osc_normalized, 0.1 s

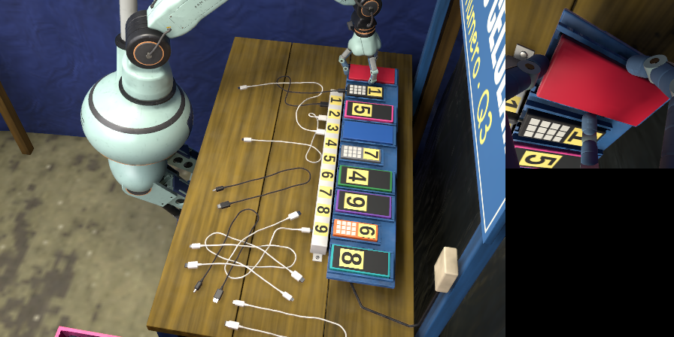R 598 -5 86, 12 -4 -99, 94 -31 13, 80, tips 0 -50 146, 42 23 147, -40 23 146. Base. Camera 81 -1226 1232, 8 61 -78, 99 -15 -1

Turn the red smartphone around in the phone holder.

[0.000, 0.000, 0.000, 0.018, 0.025, 0.000, 0.08, 0.000, -0.009, 0.005, 0.006, 0.004, 0.006, -0.012, 0.004, 0.006, 0.000, 0.000, 0.000]
